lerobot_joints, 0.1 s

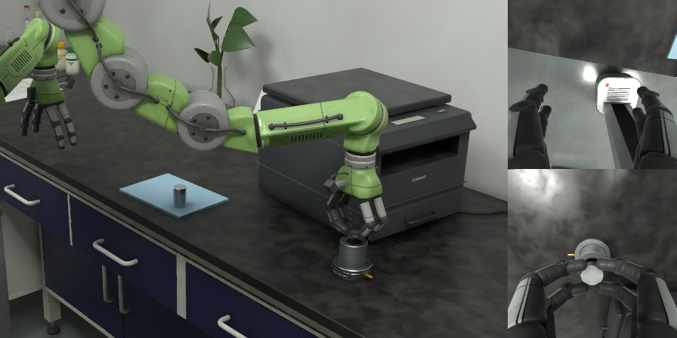R joints 45 26 23 49 138 122 12, 456 -576 907, 0 0 -100, 16 99 0, 11, tips 18 -14 130, 18 13 131, -18 12 131, -18 -13 131. L joints 16 -38 60 90 120 147 -166, 360 278 940, 0 0 -100, 0 -100 0, 126, tips 18 74 147, 18 -74 147, -18 -74 147, -18 74 147. Torso joints 799. Base. Camera -860 -1364 1630, 73 58 -36, 63 -78 2
{"right_j1.pos": 45.4, "right_j2.pos": 26.3, "right_j3.pos": 22.8, "right_j4.pos": 49.3, "right_j5.pos": 138.2, "right_j6.pos": 121.9, "right_j7.pos": 11.8, "right_grip.pos": 8, "right_thumb_x.pos": 18.1, "right_thumb_y.pos": -13.9, "right_thumb_z.pos": 129.9, "right_index_x.pos": 18.4, "right_index_y.pos": 12.6, "right_index_z.pos": 130.7, "right_middle_x.pos": -18.4, "right_middle_y.pos": 12.3, "right_middle_z.pos": 130.6, "right_ring_x.pos": -18.4, "right_ring_y.pos": -12.8, "right_ring_z.pos": 130.6, "left_j1.pos": 16.3, "left_j2.pos": -37.5, "left_j3.pos": 59.6, "left_j4.pos": 90.3, "left_j5.pos": 120.5, "left_j6.pos": 147.2, "left_j7.pos": -165.8, "left_grip.pos": 100, "left_thumb_x.pos": 18.4, "left_thumb_y.pos": 74.0, "left_thumb_z.pos": 146.6, "left_index_x.pos": 18.4, "left_index_y.pos": -74.1, "left_index_z.pos": 146.5, "left_middle_x.pos": -18.4, "left_middle_y.pos": -74.1, "left_middle_z.pos": 146.5, "left_ring_x.pos": -18.4, "left_ring_y.pos": 74.1, "left_ring_z.pos": 146.5, "t1.pos": 798.8, "forward.pos": 0.0, "left.pos": 0.0, "turn_left.pos": 0.0}

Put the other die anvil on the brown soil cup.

{"right_j1.pos": 45.2, "right_j2.pos": 26.6, "right_j3.pos": 21.6, "right_j4.pos": 49.1, "right_j5.pos": 139.2, "right_j6.pos": 120.1, "right_j7.pos": 12.9, "right_grip.pos": 0, "right_thumb_x.pos": 18.1, "right_thumb_y.pos": -10.1, "right_thumb_z.pos": 127.6, "right_index_x.pos": 18.4, "right_index_y.pos": 3.8, "right_index_z.pos": 125.9, "right_middle_x.pos": -18.4, "right_middle_y.pos": 3.6, "right_middle_z.pos": 125.8, "right_ring_x.pos": -18.4, "right_ring_y.pos": -4.4, "right_ring_z.pos": 125.9, "left_j1.pos": 16.3, "left_j2.pos": -37.5, "left_j3.pos": 59.5, "left_j4.pos": 90.3, "left_j5.pos": 120.5, "left_j6.pos": 147.2, "left_j7.pos": -165.8, "left_grip.pos": 100, "left_thumb_x.pos": 18.4, "left_thumb_y.pos": 74.0, "left_thumb_z.pos": 146.6, "left_index_x.pos": 18.4, "left_index_y.pos": -74.1, "left_index_z.pos": 146.5, "left_middle_x.pos": -18.4, "left_middle_y.pos": -74.1, "left_middle_z.pos": 146.5, "left_ring_x.pos": -18.4, "left_ring_y.pos": 74.1, "left_ring_z.pos": 146.5, "t1.pos": 798.8, "forward.pos": 0.1, "left.pos": 0.0, "turn_left.pos": 0.0}
